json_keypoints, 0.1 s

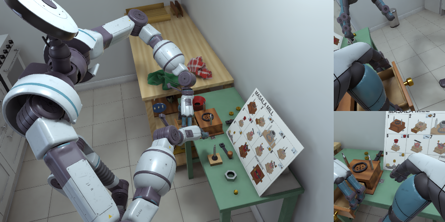R 495 69 133, -11 56 -82, 98 19 0, 119, tips 21 -14 152, 30 130 154, 6 130 154. L 464 245 53, -22 -5 -97, -22 98 0, 92, tips 22 -3 154, 33 -115 155, 9 -115 154. Base. Camera 516 -917 1111, -8 77 -63, 99 2 -11
{"right": {"points": [508.2, 1.9, 231.5, 427.1, 55.7, 132.7, 563.6, 81.9, 132.6], "thumb": [21.3, -13.6, 151.9], "index": [29.9, 129.6, 153.6], "middle": [5.8, 130.3, 154.5]}, "left": {"points": [489.9, 250.8, 169.6, 451.4, 299.3, 52.6, 476.1, 190.2, 52.6], "thumb": [22.2, -2.6, 153.5], "index": [33.4, -114.7, 154.8], "middle": [8.7, -115.0, 154.4]}, "base": [0.0, 0.0, 0.000]}

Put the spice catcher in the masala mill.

{"right": {"points": [508.2, 2.0, 231.6, 427.1, 55.7, 132.9, 563.6, 81.9, 132.8], "thumb": [21.2, -13.5, 151.9], "index": [30.0, 129.5, 153.6], "middle": [5.7, 130.2, 154.5]}, "left": {"points": [503.7, 253.3, 170.6, 466.9, 294.9, 53.6, 488.3, 200.0, 53.6], "thumb": [22.5, -24.6, 153.5], "index": [32.9, -103.7, 155.7], "middle": [9.2, -104.0, 154.3]}, "base": [0.2, 0.1, 0.000]}
